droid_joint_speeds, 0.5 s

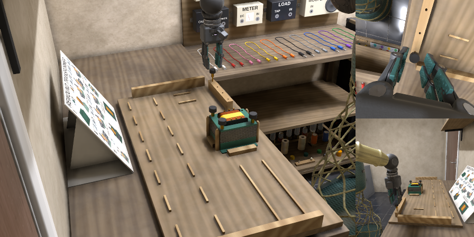R joints 159 69 10 126 99 69 -34, 542 -442 136, 1 1 -100, 96 -28 1, 36. Torso joints 621. Camera 1353 738 728, -41 -76 -51, -86 50 -5

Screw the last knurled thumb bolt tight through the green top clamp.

[-0.05, -0.02, 0.01, 0.00, -0.02, -0.03, 0.02, 0.67, 0.000]
